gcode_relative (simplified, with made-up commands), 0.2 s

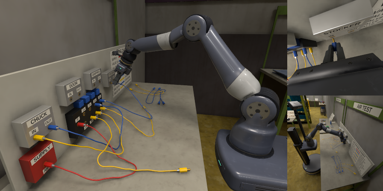R 705 -231 177, 49 0 -87, 1 -100 0, 13. Base. Camera 343 639 458, 21 -91 -37, -97 -22 0

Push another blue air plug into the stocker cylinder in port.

G91 G1 X6.2 Y-0.3 Z0.5 A0.0 B0.0 C0.0 S0.0
